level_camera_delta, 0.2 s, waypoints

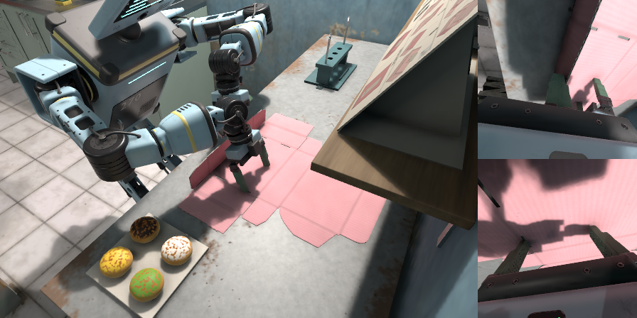R 27 641 632, 30 93 -20, 56 -1 83, 110. L -32 591 791, 11 95 -28, 81 -25 -53, 0. Camera 657, -2 67 74, 100 3 0

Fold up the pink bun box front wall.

R500522500501499502501 L528510490494499496501
